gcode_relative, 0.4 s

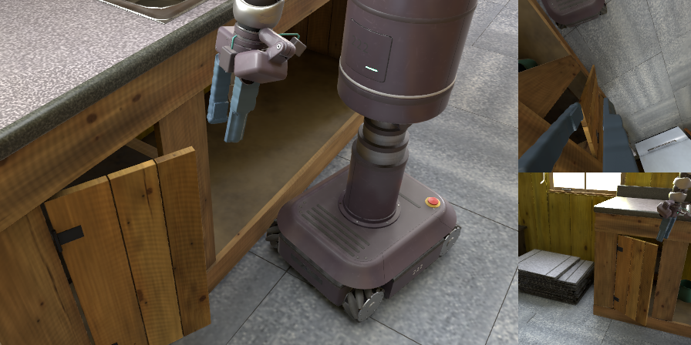R 575 56 802, 23 -2 -97, 12 99 1, 48. Camera 1058 699 1416, -49 -57 -66, -76 64 1

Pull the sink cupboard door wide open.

G91 G1 X38.4 Y-61.6 Z-19.7 A-0.4 B-3.9 C-2.4 S47.6
